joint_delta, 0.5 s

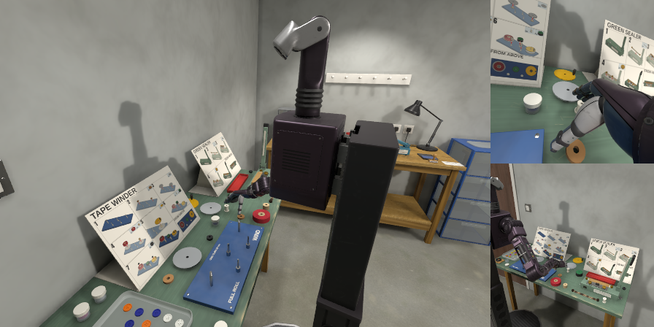R joints -15 47 -20 109 -1 -29 80, 408 -231 64, 30 38 -87, 93 -33 18, 81, tips 13 -10 103, 18 89 104, 3 90 105, -11 90 102, -24 88 86. Torso joints 793. Base. Camera -87 598 686, 43 -82 -38, -89 -46 1

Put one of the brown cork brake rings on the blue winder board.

R416492581507542444575500t500500500i500500500m500500500r500500500l500500500 B500500500
